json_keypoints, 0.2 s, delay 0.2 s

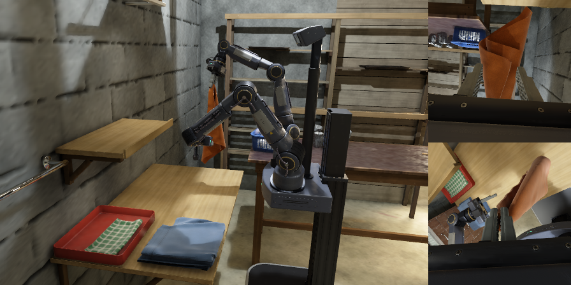R 482 -167 571, 22 36 -90, -48 -77 -43, 3. L 473 11 302, -13 -92 -37, 99 -14 -1, 50. Base. Camera 164 1638 770, 16 -95 -27, -99 -17 2
{"right": {"points": [455.2, -210.9, 679.3, 487.5, -158.3, 575.7, 476.3, -176.1, 565.8]}, "left": {"points": [489.4, 121.7, 346.2, 508.1, 6.3, 302.0, 438.9, 16.1, 302.4]}, "base": [0.0, 0.0, 0.000]}

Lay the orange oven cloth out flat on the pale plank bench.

{"right": {"points": [461.8, -215.4, 678.9, 485.5, -157.7, 575.6, 476.9, -178.1, 565.2]}, "left": {"points": [495.2, 108.9, 348.9, 508.4, -8.1, 306.9, 439.8, 5.0, 306.9]}}
